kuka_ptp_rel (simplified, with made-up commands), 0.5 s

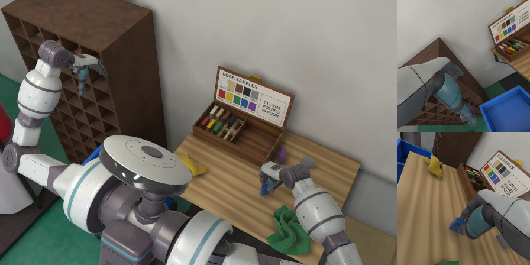R joints 71 65 -59 121 74 -55 -4, 597 -199 87, 1 0 -100, 58 82 1, 13, tips 21 41 153, 30 73 155, 6 76 154. L joints 22 66 47 116 76 -104 9, 481 609 392, 0 0 -100, -100 0 0, 119, tips 21 14 152, 30 -130 154, 6 -130 154. Torso joints 485. Base. Camera -326 -427 1524, 54 34 -77, 52 -85 -1

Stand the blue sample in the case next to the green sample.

R: PTP_REL {A1 7.54, A2 -8.35, A3 1.57, A4 -4.68, A5 8.04, A6 -8.03, A7 -6.54}
R: GRIP(0.0)
L: PTP_REL {A1 -0.04, A2 0.00, A3 -0.13, A4 -0.04, A5 -0.05, A6 0.09, A7 -0.01}
